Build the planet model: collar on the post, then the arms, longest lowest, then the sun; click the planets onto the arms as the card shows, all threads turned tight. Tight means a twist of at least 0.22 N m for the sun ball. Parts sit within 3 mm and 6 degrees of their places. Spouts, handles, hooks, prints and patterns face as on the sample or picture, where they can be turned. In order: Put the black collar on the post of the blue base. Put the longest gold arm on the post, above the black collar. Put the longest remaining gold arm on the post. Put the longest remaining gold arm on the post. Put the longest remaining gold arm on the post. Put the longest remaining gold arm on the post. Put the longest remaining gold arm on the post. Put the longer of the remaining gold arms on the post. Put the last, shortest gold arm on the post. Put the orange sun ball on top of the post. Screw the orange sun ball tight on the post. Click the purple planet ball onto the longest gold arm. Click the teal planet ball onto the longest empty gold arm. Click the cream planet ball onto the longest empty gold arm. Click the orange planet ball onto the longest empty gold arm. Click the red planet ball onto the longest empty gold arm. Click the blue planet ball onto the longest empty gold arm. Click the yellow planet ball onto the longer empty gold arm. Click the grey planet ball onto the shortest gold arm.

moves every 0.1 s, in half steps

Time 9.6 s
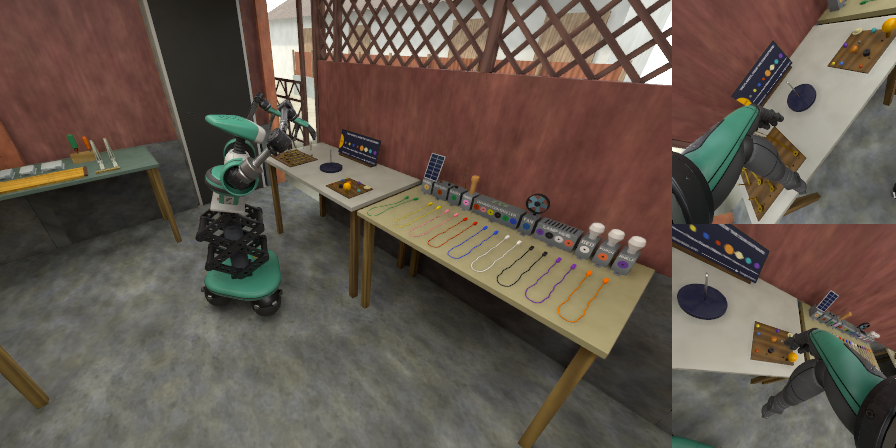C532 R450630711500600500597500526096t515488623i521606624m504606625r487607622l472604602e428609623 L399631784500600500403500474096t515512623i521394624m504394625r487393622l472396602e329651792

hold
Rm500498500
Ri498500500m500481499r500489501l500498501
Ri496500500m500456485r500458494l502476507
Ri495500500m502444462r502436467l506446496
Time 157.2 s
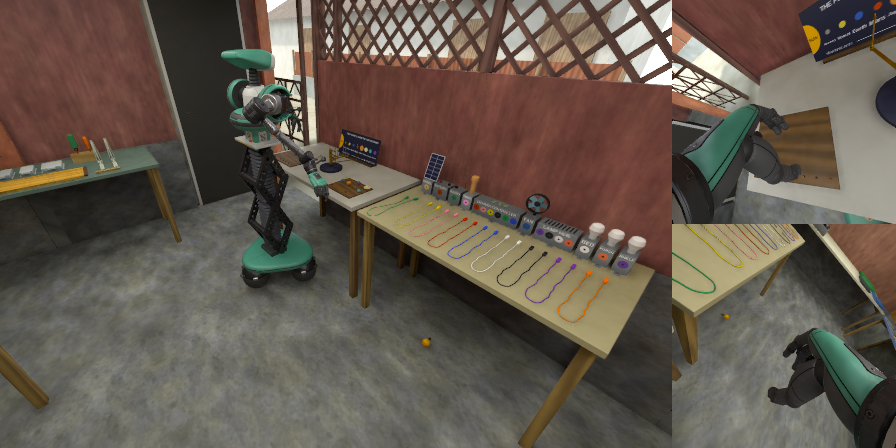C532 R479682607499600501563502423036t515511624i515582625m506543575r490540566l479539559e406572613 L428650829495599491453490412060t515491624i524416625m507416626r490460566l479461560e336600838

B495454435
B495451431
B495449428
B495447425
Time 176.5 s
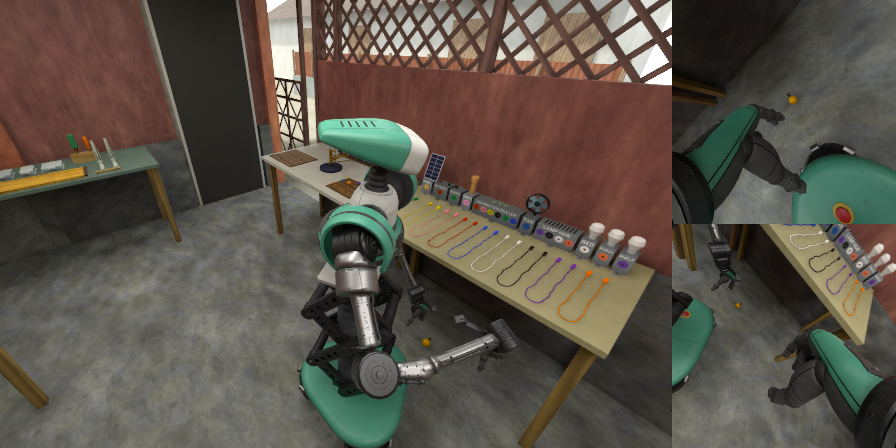C532 R610707386494599492560510580036t515511624i515582625m506543575r490540566l479539559e520661348 L598809507469593483427465442096t515512623i524394624m507393625r490460566l479461560e561684535

R500540500e502546494 L501540498e488548498
R500540500e502546494 L504540498e486548499
R500534500e502544491 L503536500e483546502
R500526500e502540491 L503528500e479542506
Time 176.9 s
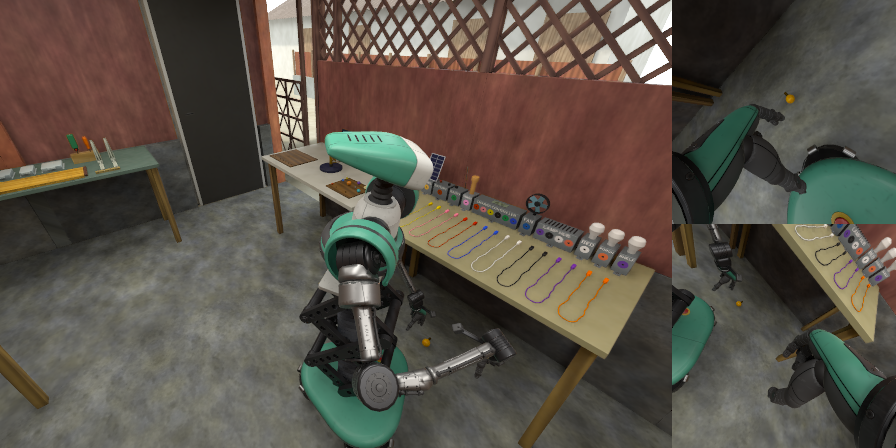C532 R610715386494599492560510580036t515511624i515582625m506543575r490540566l479539559e521670346 L599817507469593483427465442096t515512623i524394624m507393625r490460566l479461560e558693535

R500512500e502526494 L504514498500500497500e479528501
Le484512495
hold
R500502500500500500500
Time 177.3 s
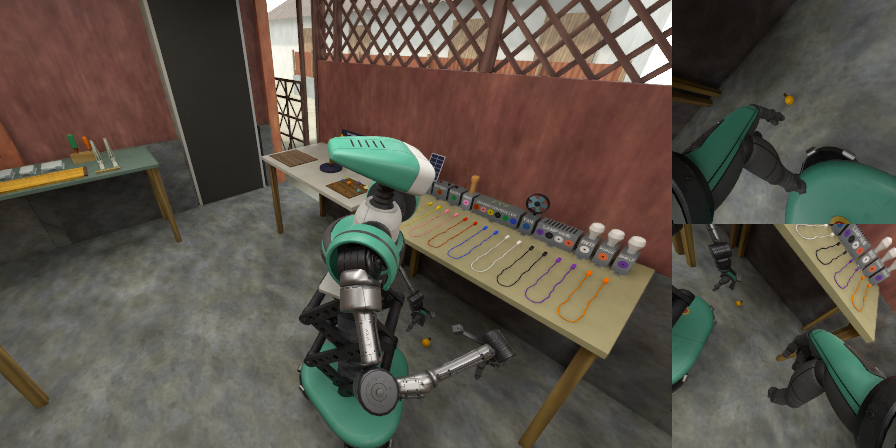C532 R610716386494599492560510580036t515511624i515582625m506543575r490540566l479539559e521673346 L599818506470594483426466442096t515512623i524394624m507393625r490460566l479461560e555697535

R500504500
hold
hold
hold
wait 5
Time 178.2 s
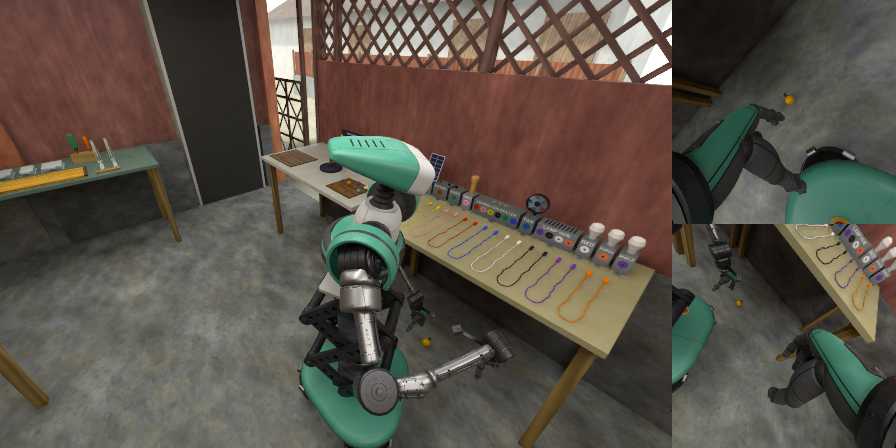C532 R610716386494599492560510580036t515511624i515582625m506543575r490540566l479539559e521673346 L599818506470594483426466442096t515512623i524394624m507393625r490460566l479461560e555697535

hold
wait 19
L517500514
L537502527
L554502541499502502500
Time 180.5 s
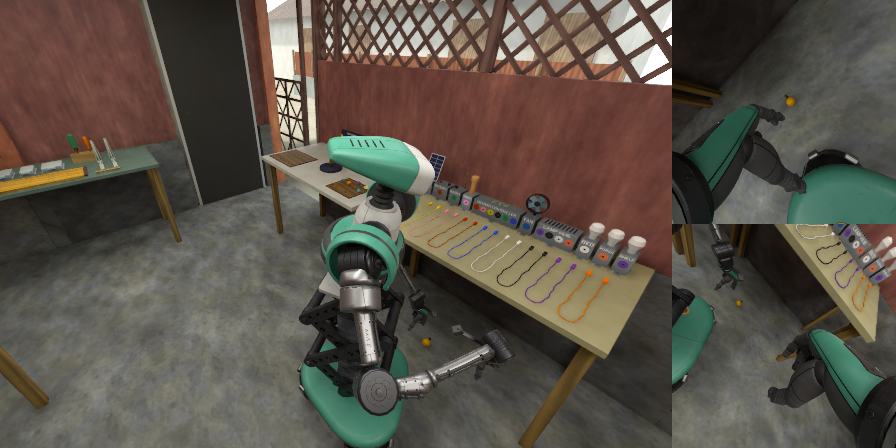C532 R610716386494599492560510580036t515511624i515582625m506543575r490540566l479539559e521673346 L601818508470594483426466442096t515512623i524394624m507393625r490460566l479461560e557697535

L557502547500502503500
L553502543
L542502531
L523500516
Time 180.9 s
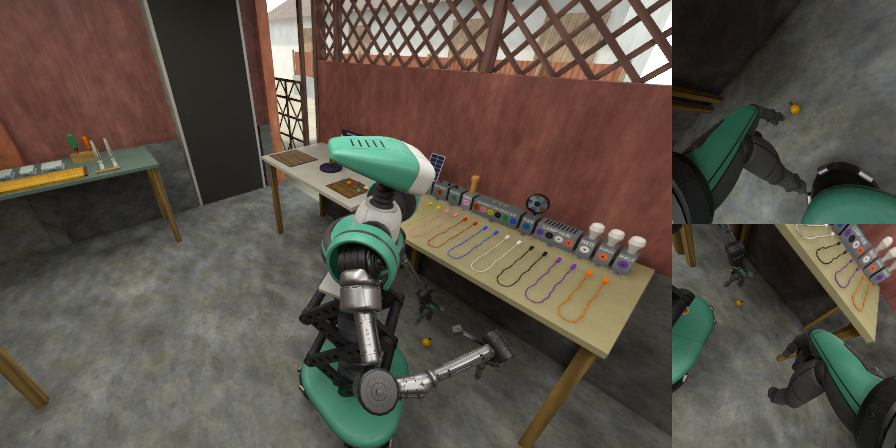C532 R610716386494599492560510580036t515511624i515582625m506543575r490540566l479539559e521673346 L612819517468593483426464443096t515512623i524394624m507393625r490460566l479461560e565696535

L508498506
hold
hold
hold
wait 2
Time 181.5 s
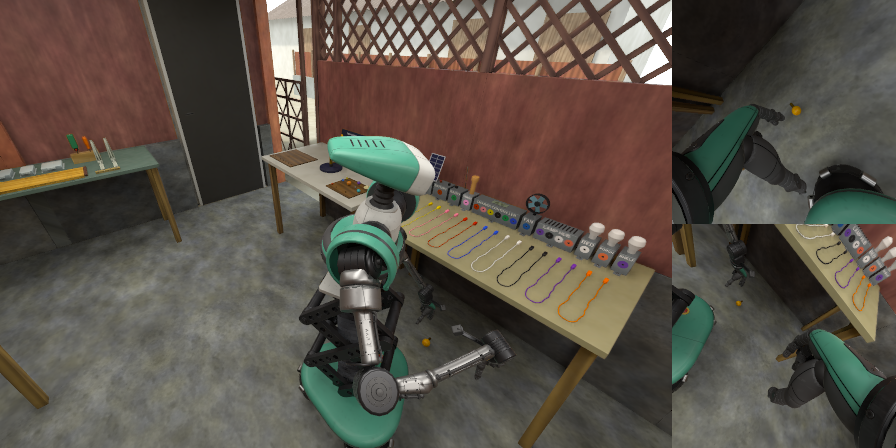C532 R610716386494599492560510580036t515511624i515582625m506543575r490540566l479539559e521673346 L614819518468593483426465443096t515512623i524394624m507393625r490460566l479461560e565696535

R500502500 L500502500
R500510500e500512500 L497510500e495512496
R499524502e501524498 L497522500e489526494
R499536502e501538496 L496534502e487540497
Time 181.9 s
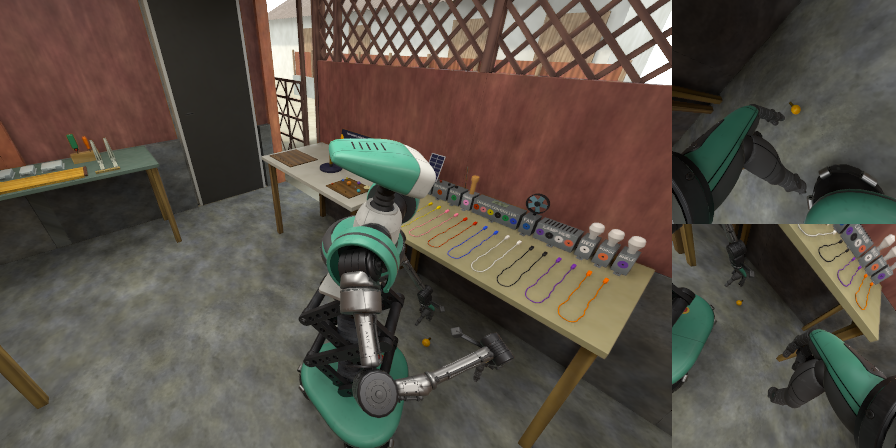C532 R610720386494599492560510580036t515511624i515582625m506543575r490540566l479539559e521675346 L613822518468593483426464443096t515512623i524394624m507393625r490460566l479461560e564699534

R500542500e502544494 L500542500502500501500e489548494
R500550500e502550494 L497552500e493554489
R500556500502500501500e502552494 L500556500e496554486
R500550500e503550493 L500550500e494552495
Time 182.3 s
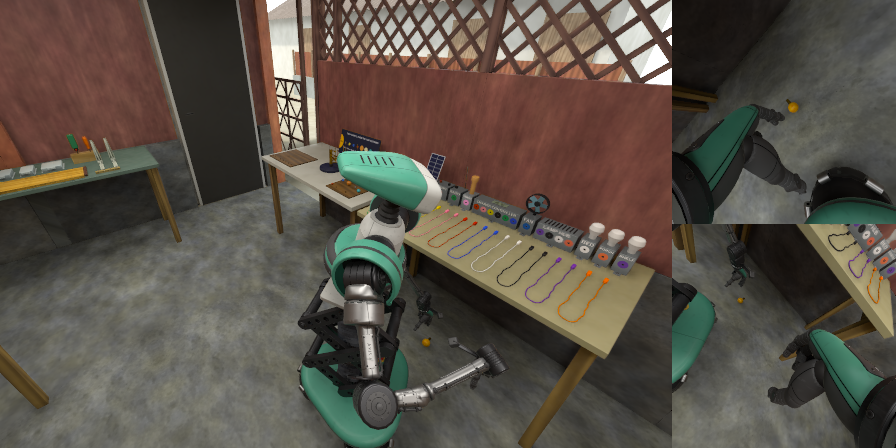C532 R610729386493599492560510580036t515511624i515582625m506543575r490540566l479539559e521685345 L612832518467593484427464442096t515512623i524394624m507393625r490460566l479461560e563709532

R500546500e505550491 L500546500e493550499
R500544500e505548491 L499544502e492550501
R500542500e505548491 L499542502e490548502
R501542498e505548491 L498542499e492548504
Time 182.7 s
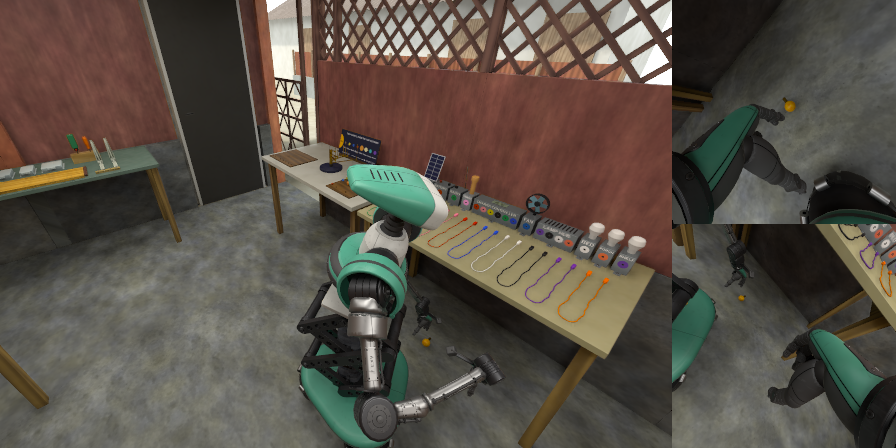C532 R610740386493599493559510580036t515511624i515582625m506543575r490540566l479539559e522696343 L612843519467593484427464442096t515512623i524394624m507393625r490460566l479461560e562719532

R500544500e505548491 L498544499e494550501
R500544500e506548489 L500542500e493548499
R500542500e506548489 L500542500e493548499
R498540499e506548489 L500542500e492548501
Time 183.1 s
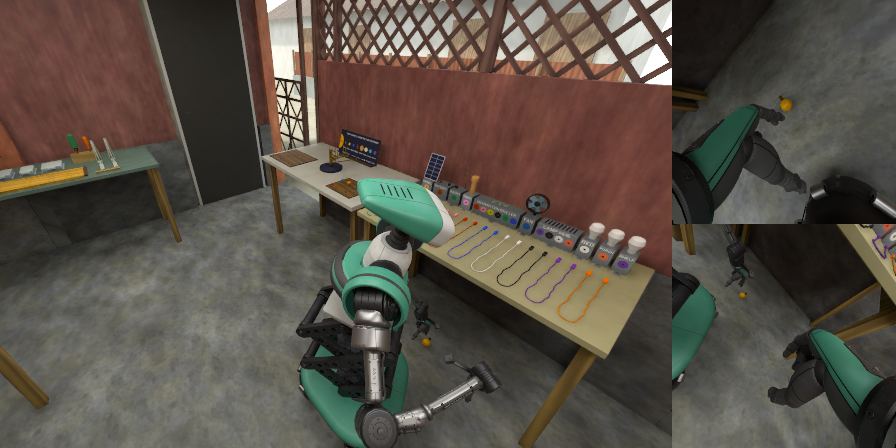C532 R610750386493599493559510580036t515511624i515582625m506543575r490540566l479539559e523706341 L612852519467593484427464442096t515512623i524394624m507393625r490460566l479461560e560729532

R500542500e506548489 L498542499e492550501
R500542500e507548488 L500542500e493548499
R500542500e507548488 L500542500e491548498
R500542500e507548488 L503542500e493550497
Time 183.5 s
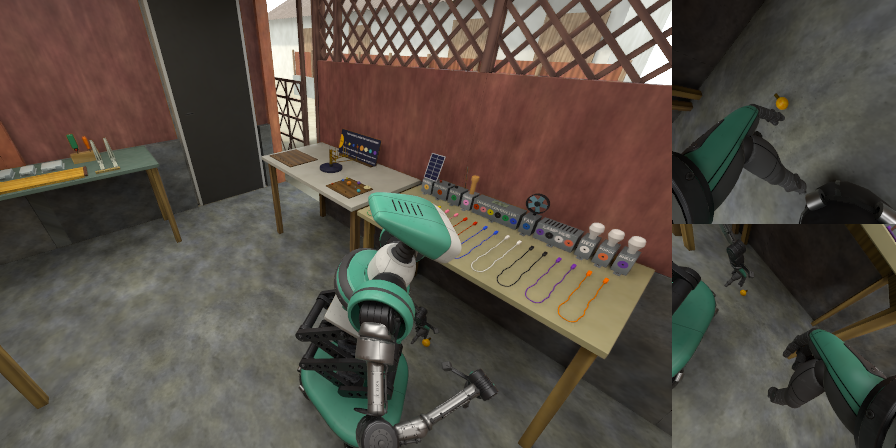C532 R610758386493599493559510580036t515511624i515582625m506543575r490540566l479539559e524716338 L612861519467593484427464442096t515512623i524394624m507393625r490460566l479461560e559739532

R500542500e507550488 L501542498e491550495
R500540500e507548488 L501540498e491550495
R500538500e506546487 L501540498e489548494
R500538500e507544485 L504540498e489548491
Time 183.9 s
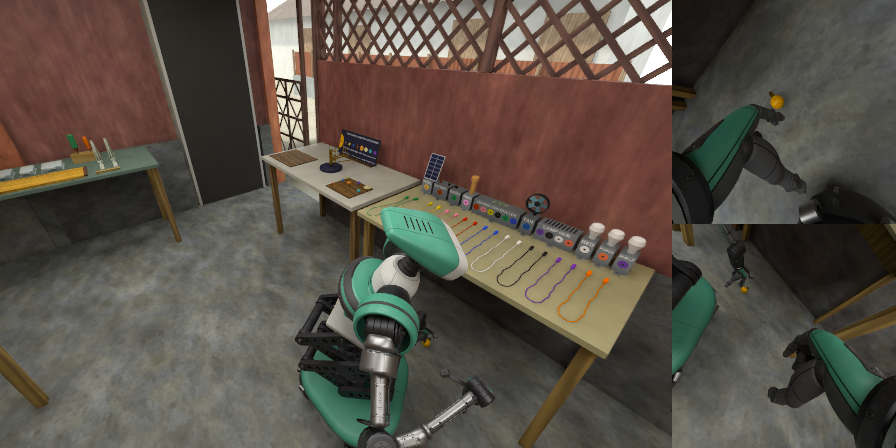C532 R610767386493599493559510580036t515511624i515582625m506543575r490540566l479539559e525725336 L612869519467593484427464442096t515512623i524394624m507393625r490460566l479461560e557750531

R500532500e508544484 L504534498e486548491
R500522500498500499500e508540484 L504524498498502499500e481542495
R500510500e507524488 L507514498e484528492
L507504498500500497500e492514488
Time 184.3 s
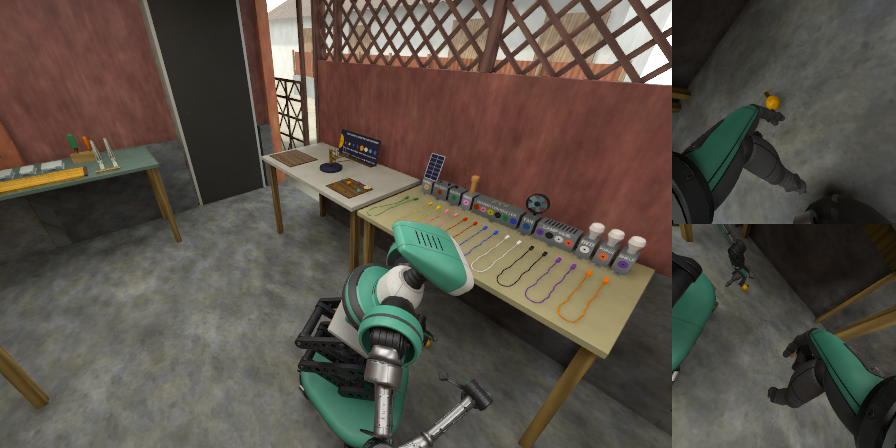C532 R610771386494599492560510580036t515511624i515582625m506543575r490540566l479539559e526733332 L613874518467593483426464443096t515512623i524394624m507393625r490460566l479461560e553758529

Le498502490
R499502502500500500500
R500504500
hold
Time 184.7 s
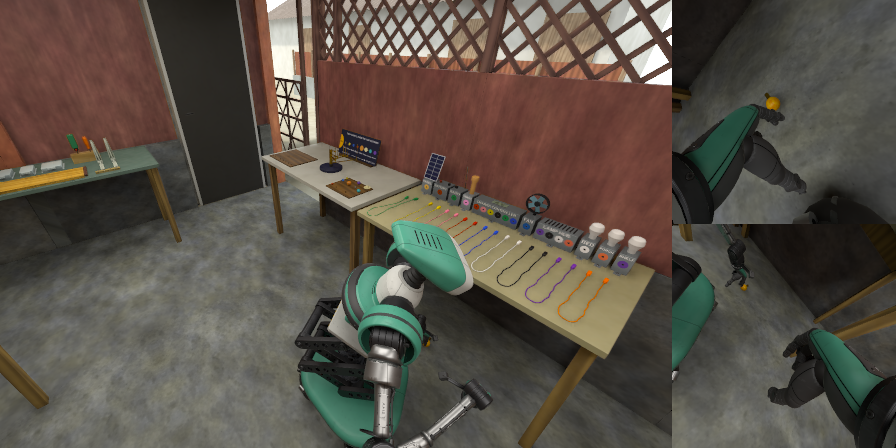C532 R610770386494599492560510580036t515511624i515582625m506543575r490540566l479539559e527733332 L614874518468593483426465443096t515512623i524394624m507393625r490460566l479461560e553758528

hold
hold
hold
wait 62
R504496508505496497500
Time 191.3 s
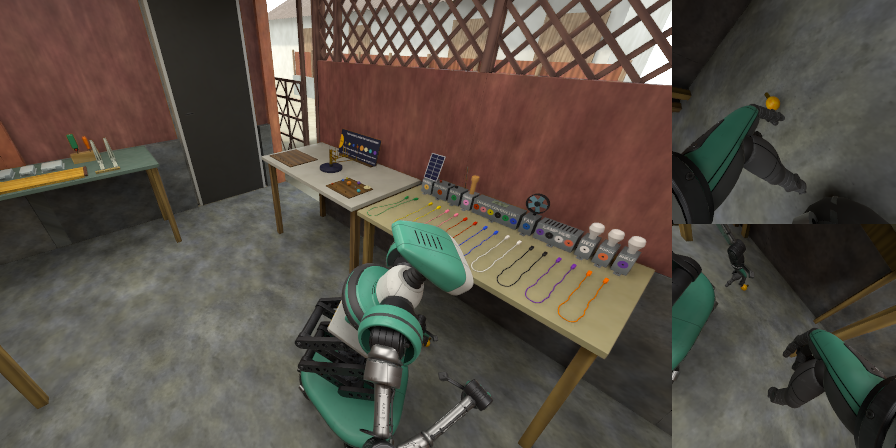C532 R610771386494599492560510580036t515511624i515582625m506543575r490540566l479539559e527733332 L614874518468593483426465443096t515512623i524394624m507393625r490460566l479461560e553758528

R509494518513492493500
R515494525522488489500
R517494529526484487500
R519492534527482486500
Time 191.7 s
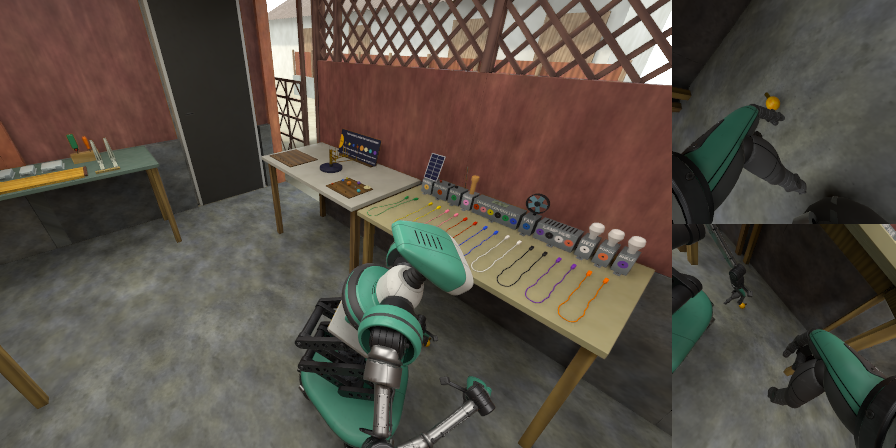C532 R614769392502600507552493585036t515511624i515582625m506543575r490540566l479539559e526735334 L614874518468593483426465443096t515512623i524394624m507393625r490460566l479461560e553758528

R521492535527482486500
R521492535529482487500
R521492535529482487500
R521492535529482487500
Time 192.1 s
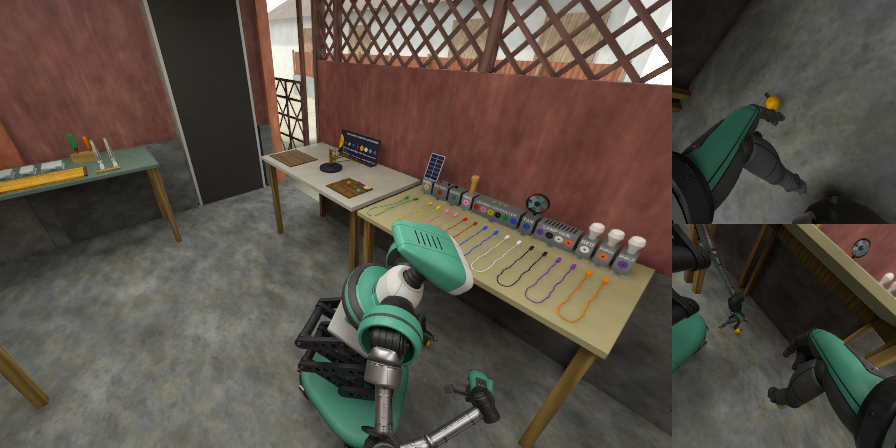C532 R618768400509596528539471588036t515511624i515582625m506543575r490540566l479539559e529742338 L614874518468593483426465443096t515512623i524394624m507393625r490460566l479461560e553758528

R521494535527482486500
R519494534527484486500
R519494531526484487500
R515494525522488489500
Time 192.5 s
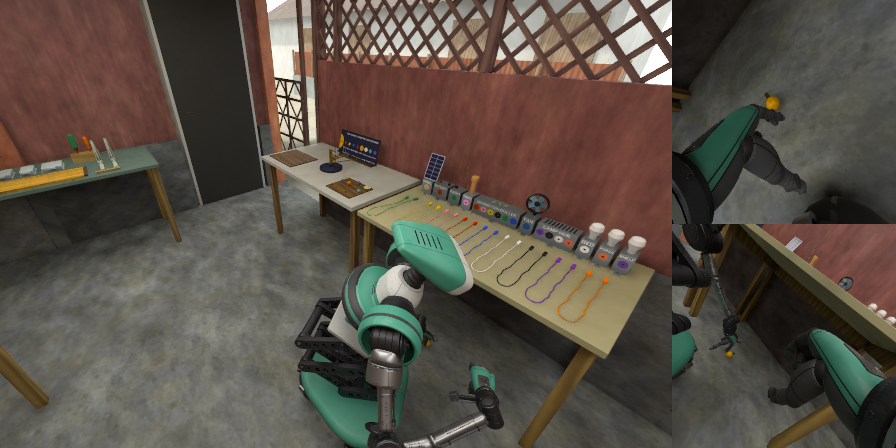C532 R622766407513589544526454585036t515511624i515582625m506543575r490540566l479539559e533749344 L614874518468593483426465443096t515512623i524394624m507393625r490460566l479461560e553758528

R513496519515490491500
R507498511508494496500
hold
hold
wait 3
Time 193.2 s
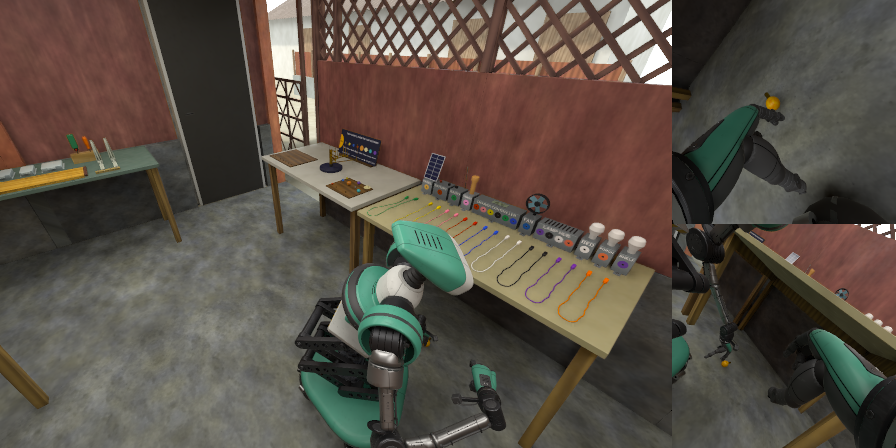C532 R624766409514585551520447582036t515511624i515582625m506543575r490540566l479539559e535751347 L614874518468593483426465443096t515512623i524394624m507393625r490460566l479461560e553758528

hold
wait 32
R500492500507498498500
R502482501515496497500
R503474503524494496500
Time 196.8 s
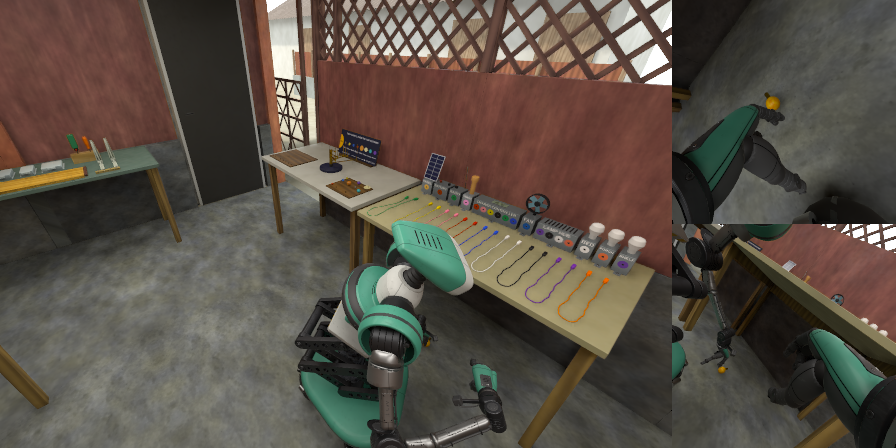C532 R624763410514581557518441579036t515511624i515582625m506543575r490540566l479539559e535752348 L614874518468593483426465443096t515512623i524394624m507393625r490460566l479461560e553758528

R505468504529494496500
R503464505533494494500
R503464505533492494500
R505464504533492494500
